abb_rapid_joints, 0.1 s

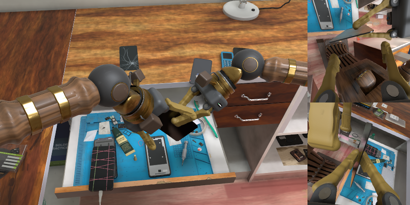R joints 108 25 86 97 143 48 -46, 407 89 293, -22 79 -57, 97 24 -4, 0. L joints 161 48 45 125 -33 -48 64, 353 114 325, 15 -56 -82, 22 -79 57, 100. Torso joints 241. Camera -19 187 812, 68 -7 -73, -10 -100 0
T_ROB_R: MoveAbsJ [107.9,25.0,85.7,96.7,143.5,48.1,-45.8], vmax, fine, tool0;
T_ROB_R: g_MoveTo 0.1;
T_ROB_L: MoveAbsJ [160.8,47.6,45.2,125.2,-33.2,-48.1,64.4], vmax, fine, tool0;
T_ROB_L: g_MoveTo 100.0;
Set_torso [241.4];

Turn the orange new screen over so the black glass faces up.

T_ROB_R: MoveAbsJ [109.5,24.8,83.8,96.6,145.6,47.5,-14.3], vmax, fine, tool0;
T_ROB_R: g_MoveTo 0.0;
T_ROB_L: MoveAbsJ [160.6,47.4,45.0,125.4,-33.4,-47.6,64.4], vmax, fine, tool0;
